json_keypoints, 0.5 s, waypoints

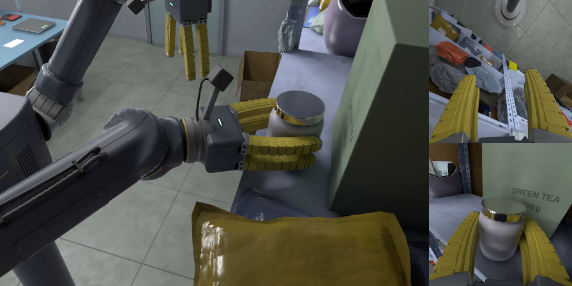R 763 -42 1569, 87 49 -5, 49 -87 0, 74. L 518 150 1540, 0 0 -100, -65 76 0, 89. Camera 733 -470 1888, -18 74 -65, 96 26 3
{"right": {"points": [658.0, -100.1, 1574.9, 739.7, -0.7, 1568.8, 785.5, -82.6, 1568.4]}, "left": {"points": [517.9, 149.9, 1659.8, 482.0, 191.2, 1539.8, 553.7, 108.5, 1539.8]}}

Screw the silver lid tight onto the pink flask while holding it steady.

{"right": {"points": [658.4, -100.4, 1574.0, 734.3, 8.8, 1568.0, 791.0, -91.2, 1567.1]}, "left": {"points": [518.2, 150.0, 1659.8, 481.9, 190.9, 1539.9, 553.9, 108.8, 1539.7]}}
